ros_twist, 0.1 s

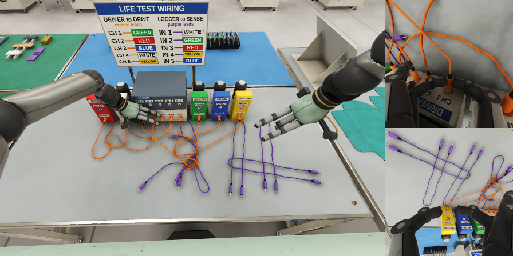R 454 -316 246, 17 16 -97, -28 95 11, 23, tips 0 -21 128, 23 102 130, 0 20 130, -23 103 129. L 665 215 35, 12 -41 -90, 15 91 -39, 6, tips 0 13 129, 23 -78 145, 0 -10 130, -23 -77 145. Base. Head -2 53. Camera 126 -3 694, 60 -2 -80, -3 -100 0

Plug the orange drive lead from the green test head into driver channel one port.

right_twist: {linear: {x: 0.000, y: 0.000, z: 0.000}, angular: {x: 0.00, y: 0.00, z: 0.00}}
right_gripper: {position: 0.023}
right_thumb: {thumb_x: 0.000, thumb_y: 0.000, thumb_z: 0.000}
right_index: {index_x: 0.000, index_y: 0.000, index_z: 0.000}
right_middle: {middle_x: 0.000, middle_y: 0.000, middle_z: 0.000}
right_ring: {ring_x: 0.000, ring_y: 0.000, ring_z: 0.000}
left_twist: {linear: {x: 0.000, y: 0.000, z: 0.000}, angular: {x: 0.00, y: 0.00, z: 0.00}}
left_gripper: {position: 0.000}
left_thumb: {thumb_x: 0.000, thumb_y: 0.000, thumb_z: 0.000}
left_index: {index_x: 0.000, index_y: 0.000, index_z: 0.000}
left_middle: {middle_x: 0.000, middle_y: 0.000, middle_z: 0.000}
left_ring: {ring_x: 0.000, ring_y: 0.000, ring_z: 0.000}
cmd_vel: {linear: {x: 0.000, y: 0.000}, angular: {z: 0.00}}
head: {pan: 0.00, tilt: 0.00}
